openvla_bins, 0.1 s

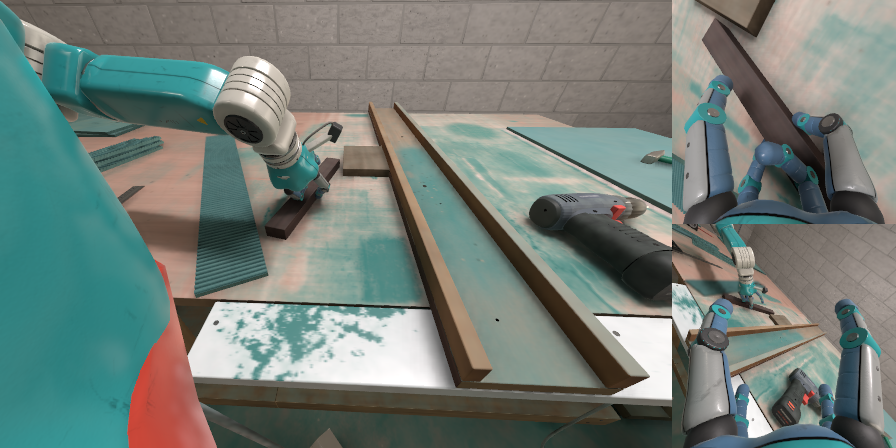R 313 -8 57, -55 -43 72, 83 -22 51, 126, tips 0 -73 123, 72 0 123, 0 72 123, -72 0 123. L -57 -63 456, 16 33 93, 96 17 -23, 31, tips 0 21 124, 72 0 123, 0 -24 127, 18 0 82. Camera 244, 0 -79 -61

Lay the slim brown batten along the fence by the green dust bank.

128 128 128 128 128 128 255 128 128 128 128 128 128 128 128 128 128 128 128 128 124 125 128 128 128 34 128 127 127 128 128 128 128 128 128 128 128 128
